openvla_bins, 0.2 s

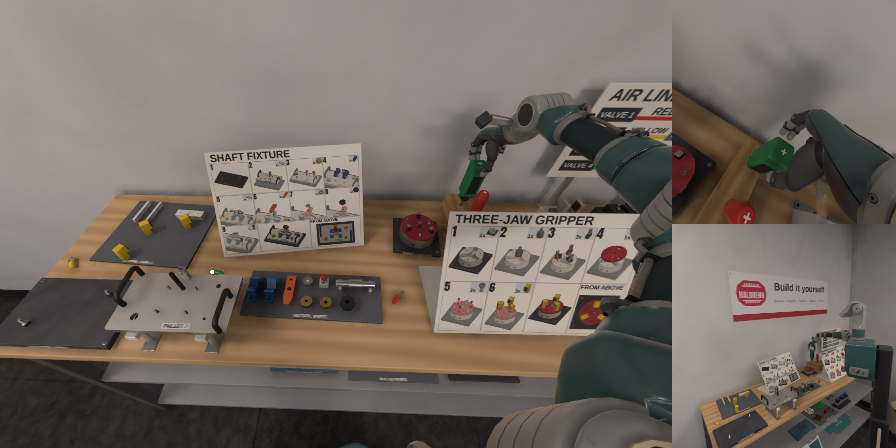R 396 -165 751, 0 68 74, 3 -74 68, 60, tips 15 9 125, 24 85 126, 6 85 126, -10 40 66, -21 39 60. Base. Head -20 47. Camera 664, 0 -68 -73

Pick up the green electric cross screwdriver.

128 135 136 128 128 128 160 128 128 128 128 128 128 128 128 128 128 128 128 128 128 128 128 128 128 128 128
